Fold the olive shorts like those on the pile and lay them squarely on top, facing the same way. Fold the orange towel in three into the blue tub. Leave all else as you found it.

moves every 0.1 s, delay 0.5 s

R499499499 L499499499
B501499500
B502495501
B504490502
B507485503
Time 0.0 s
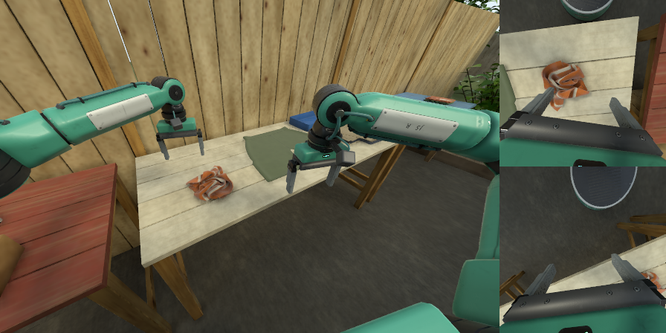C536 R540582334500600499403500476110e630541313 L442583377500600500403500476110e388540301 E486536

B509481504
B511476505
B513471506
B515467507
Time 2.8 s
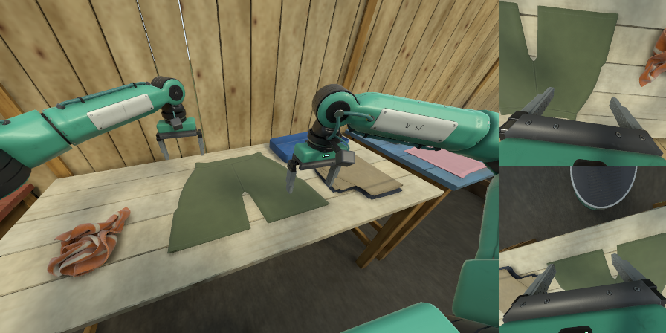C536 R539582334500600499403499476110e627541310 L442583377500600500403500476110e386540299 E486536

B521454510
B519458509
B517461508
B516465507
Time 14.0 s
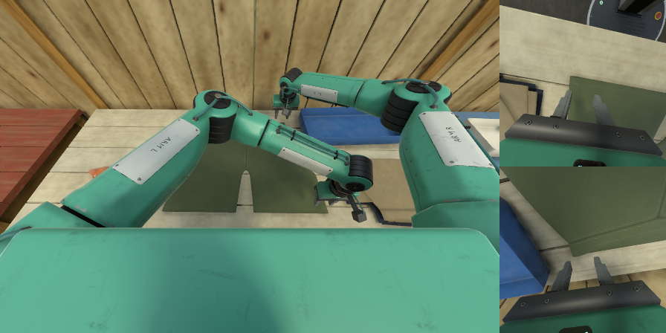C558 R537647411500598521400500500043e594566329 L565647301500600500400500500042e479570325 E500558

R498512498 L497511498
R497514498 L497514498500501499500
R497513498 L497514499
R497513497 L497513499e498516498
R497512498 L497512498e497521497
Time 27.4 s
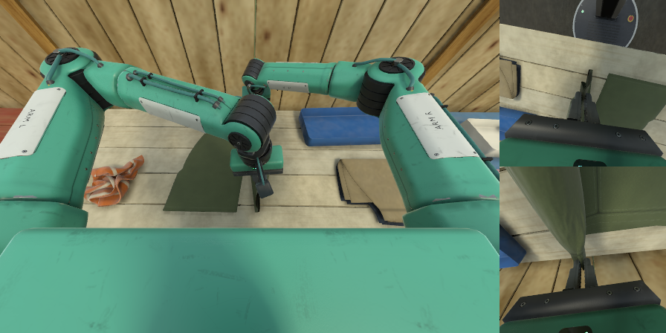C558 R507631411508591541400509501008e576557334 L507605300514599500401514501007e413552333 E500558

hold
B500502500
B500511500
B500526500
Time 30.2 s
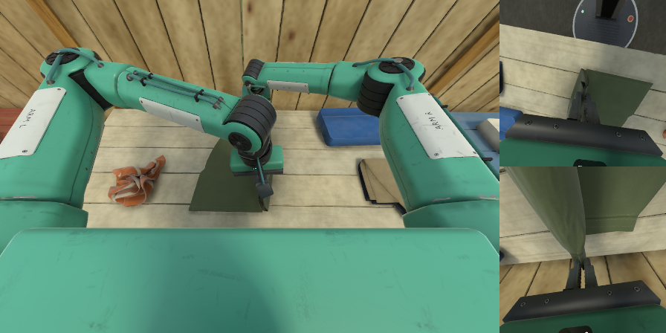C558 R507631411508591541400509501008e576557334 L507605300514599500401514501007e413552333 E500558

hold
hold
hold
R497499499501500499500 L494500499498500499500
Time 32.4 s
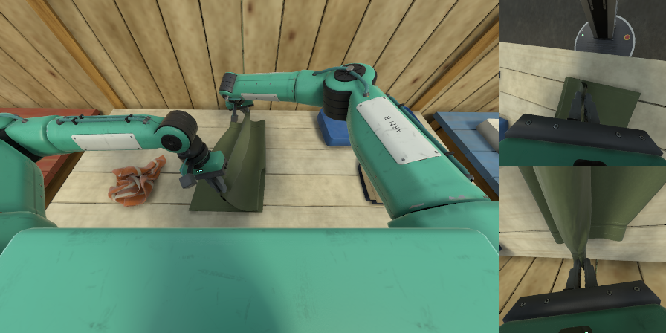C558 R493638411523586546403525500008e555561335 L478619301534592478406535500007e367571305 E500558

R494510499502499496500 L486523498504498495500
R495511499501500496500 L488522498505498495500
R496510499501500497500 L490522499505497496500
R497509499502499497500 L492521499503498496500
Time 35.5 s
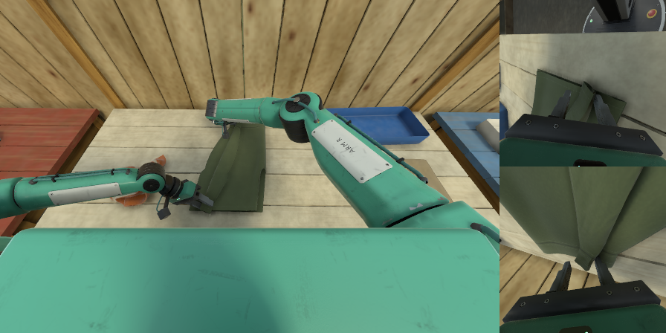C558 R486653411539575553411546500046e533574330 L460653301557581489418557500046e347580272 E500558

R499481493498505504500 L490483503502503503500
R502482494497507506500 L492483505503504506500
R504483494496509508500 L492484506503505507500
R506483494495509509500 L492484507503506507500e501491508
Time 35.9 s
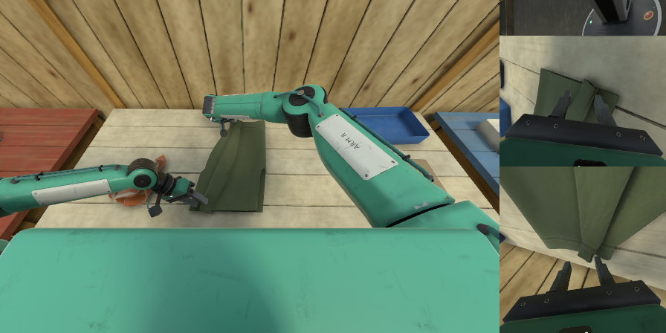C558 R484647409539575553411546500046e535570331 L455647301557582489418557500046e345576268 E500558

R507484493495509508500 L493483509504507507500
R508484493496510508500 L495483511504506507500
R510483495496510508500 L495484512503506507500
R513483495495509508500 L496483513503506507500
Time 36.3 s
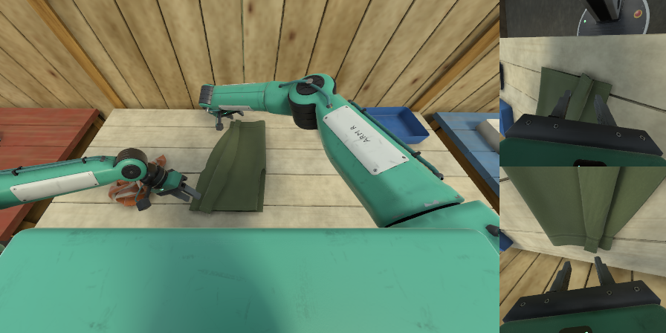C558 R484640406538580547408540506046e537565332 L450640304551585490415552506046e343571265 E500558

R513484495495508508500 L498483513503506507500
R509490497497506505500 L499490507
R503496498 L501497501501501501500
hold
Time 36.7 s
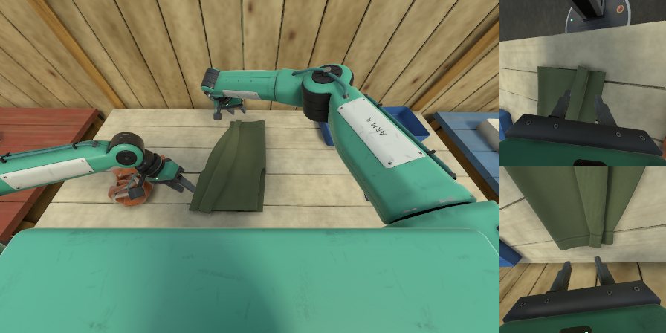C558 R486632404533587536406528518046e544560334 L447633308541591490411542517046e344568269 E500558

L500499499
hold
hold
R503500499
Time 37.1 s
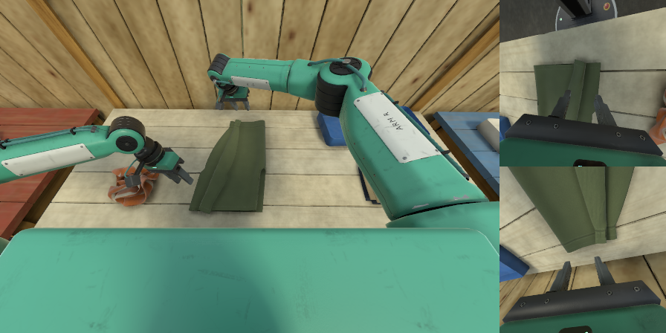C558 R490627403528592527406521526046e550557335 L445627313534594490410535524046e345566274 E500558

R504500499 L502500499
hold
hold
R501499498 L501499500
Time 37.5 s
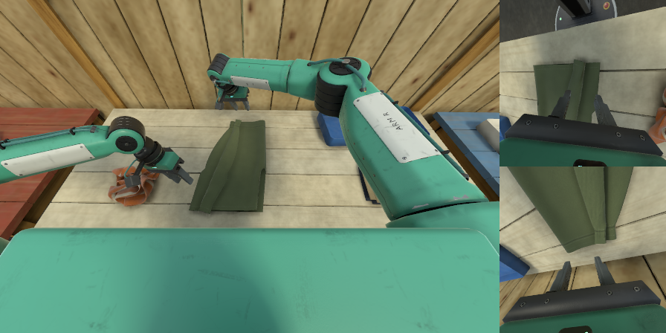C558 R490627403528592527406521526046e551557335 L445627313534594491410535525046e346566274 E500558

R504499495499502502500 L503499502501502501500
R507499493498505503503 L505499504501505502503
R509500492497507504500 L507499505501507502500
R509501491497508505500 L507499505502507501503
R509500490497508505500 L507500506502508501500
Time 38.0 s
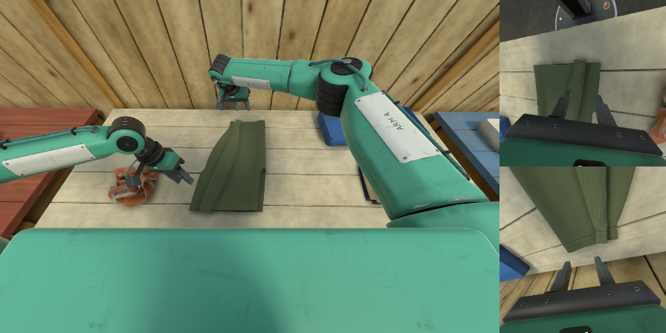C558 R491628403528592527406521526046e551557335 L446628313534594491410535525046e346567274 E500558

R509499489496509505503 L507500507502508502500
R510500488496510505500 L508500507502508502500
R511501487496510506500 L508501508502509502504
R510501487496510506500 L509501509502510503500
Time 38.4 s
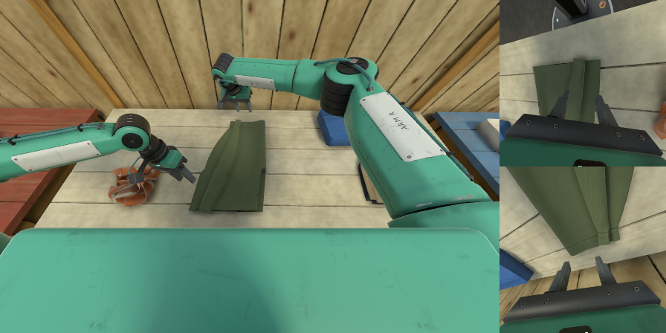C558 R493628401526594523407518532049e555558335 L447628315531594490411533531049e348567279 E500558

R510502487495511506505 L509501508502511503500
R511502486495512507500 L509502509502511502500
R510502485495512507500 L510502509502511502504
R510502484495512507500 L511502509503511503500
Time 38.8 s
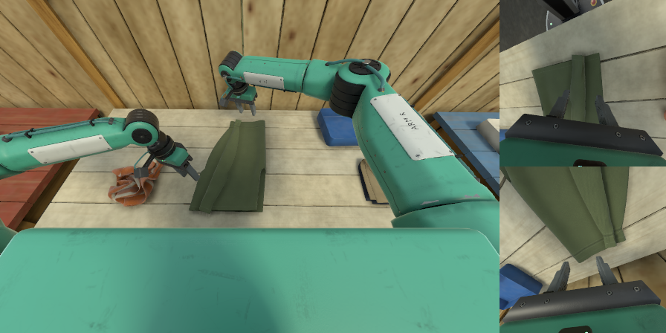C558 R497628396522597514411513544052e562559336 L450628318528595489415530543050e351568285 E500558

R509502484494512508504 L511503509503512503503
R509503484494512508500 L511503510503512503500e515498519
R508503484494513508503 L511503510503512503500
R507503483494513507500 L511503511503512503500
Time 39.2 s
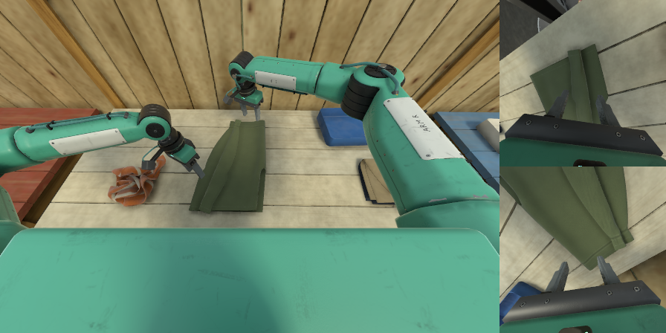C558 R501629391513599504419508558057e571561335 L453629322522597487422526557054e356570293 E500558

R507503483494513507500 L511504510502512502505
R506503483495514508500 L511504510502513502500
R505504483495514508505 L511504510503513503500
R504504483494513508500 L512504510503512503500
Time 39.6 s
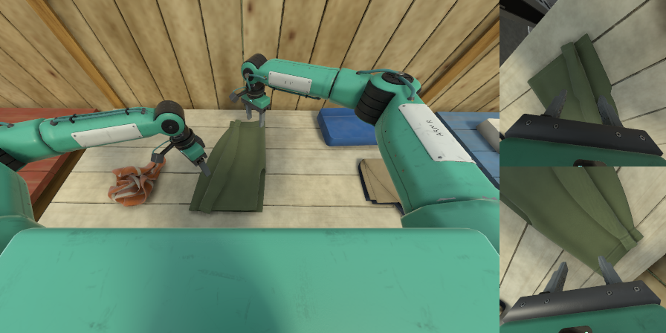C558 R505631384502600494430505571061e581564333 L458631327516598488433520571061e363570301 E500558

R502504483494513508500 L512504510503512503504
R501504483495513508500 L511504510503512502500
R500505483497513507503 L511505510503512502500
R500505484499512506500 L512506509502512501500
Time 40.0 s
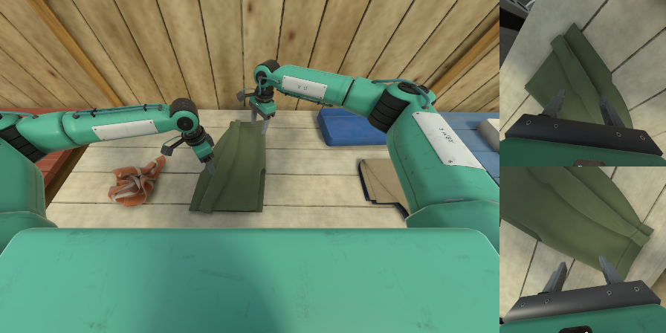C558 R507633377488598487446505584064e591569330 L463633332510599489447515584066e370571308 E500558

R500506484501511506500 L512506509502512500503
R500508485501511506500 L512508509502511500500
R500509485501511505503 L511509509502510500500
R500509485502510505500 L511509508502510500500
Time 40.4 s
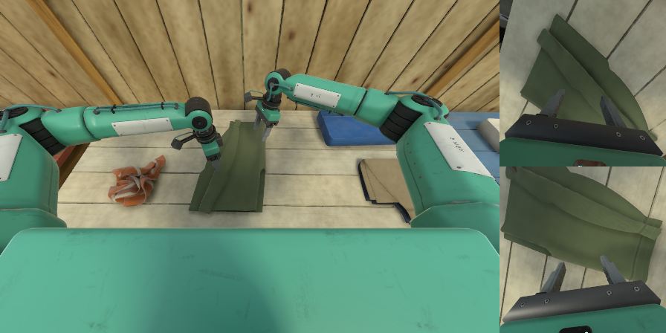C558 R508635370473595482464507593069e600574326 L467635337504600492463509593070e377571314 E500558

R500510485502510505500 L511510508502510500503
R500510485501510505500 L511511508502510500500
R500511486501510504500 L510511507502510500500
R500511487501509504500 L509511507502509500500
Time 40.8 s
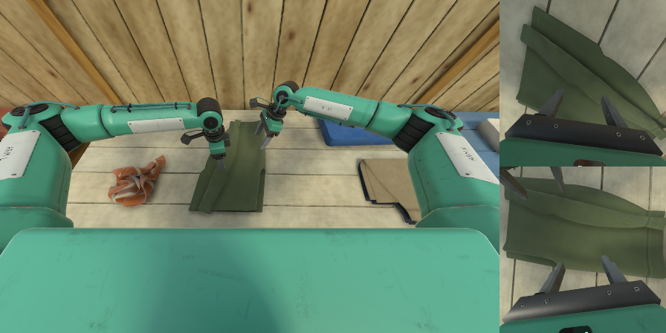C558 R508638363462592488481505598072e609579321 L472639342502600494481506598073e383573318 E500558

R499510487501509504504 L509510507502508500500e513502506
R499510488502509504500 L509509506501508500500
R499510488502508504500 L509509506501508500503
R500509488501507503500 L508509505502507500500
